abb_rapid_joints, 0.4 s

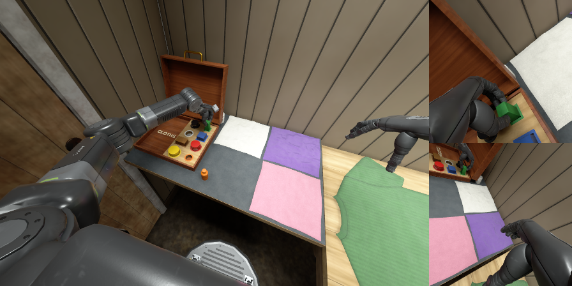R joints 68 70 -48 110 88 -75 2, 451 -299 1101, 0 0 -100, 82 57 0, 96, tips 15 -12 123, 21 106 124, 4 106 125, -13 107 122, -28 104 102. L joints 66 37 -68 69 53 -54 28, 643 254 898, 0 0 -100, -99 11 0, 19, tips 15 -29 124, 24 -63 125, 6 -63 125, -10 -43 56, -22 -41 51. Torso joints 341. Base. Head 18 48. Camera 73 24 1430, 62 21 -75, 31 -95 0
T_ROB_R: MoveAbsJ [67.8,69.6,-47.7,110.0,87.8,-75.0,2.5], vmax, fine, tool0;
T_ROB_R: g_MoveTo 96.0;
T_ROB_R: Set_thumb [15.0,-12.1,123.0];
T_ROB_R: Set_index [21.1,105.7,124.2];
T_ROB_R: Set_middle [4.0,106.3,125.3];
T_ROB_R: Set_ring [-12.5,106.7,121.6];
T_ROB_R: Set_little [-28.1,104.4,102.2];
T_ROB_L: MoveAbsJ [65.6,37.1,-68.5,68.7,53.0,-54.0,27.6], vmax, fine, tool0;
T_ROB_L: g_MoveTo 18.9;
T_ROB_L: Set_thumb [15.2,-29.1,124.5];
T_ROB_L: Set_index [24.2,-63.2,124.8];
T_ROB_L: Set_middle [6.1,-62.7,124.7];
T_ROB_L: Set_ring [-10.5,-43.1,55.9];
T_ROB_L: Set_little [-21.8,-41.4,50.6];
Set_torso [340.6];
Set_base [0.0,0.0,0.0];
Set_head [18.1,48.1];

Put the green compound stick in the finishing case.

T_ROB_R: Set_thumb [14.9,-12.0,123.1];
T_ROB_R: Set_index [21.1,105.6,124.3];
T_ROB_R: Set_ring [-12.6,106.7,121.6];
T_ROB_L: MoveAbsJ [64.7,36.7,-68.6,67.9,52.5,-52.9,27.6], vmax, fine, tool0;
T_ROB_L: g_MoveTo 4.2;
T_ROB_L: Set_thumb [16.3,-46.4,119.4];
T_ROB_L: Set_index [22.8,-55.5,122.5];
T_ROB_L: Set_middle [5.6,-52.4,120.3];
T_ROB_L: Set_ring [-9.8,-42.6,55.8];
T_ROB_L: Set_little [-21.4,-41.4,50.5];
Set_base [0.0,-0.1,0.0];
